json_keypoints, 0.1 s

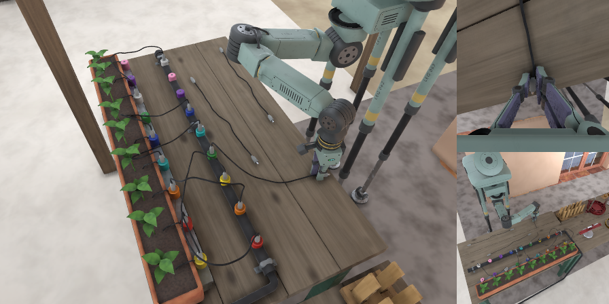R 478 316 20, -4 1 -100, -33 -94 0, 11. Base. Camera 974 733 841, -26 -57 -78, -91 41 0
{"arm": {"points": [482.3, 314.8, 139.9, 482.9, 331.2, 20.0, 472.7, 301.6, 20.0]}, "base": [0.0, 0.0, 0.000]}

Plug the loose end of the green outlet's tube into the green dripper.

{"arm": {"points": [491.2, 307.4, 162.3, 490.2, 318.8, 42.4, 483.4, 299.5, 42.4]}, "base": [0.0, 0.2, 0.000]}
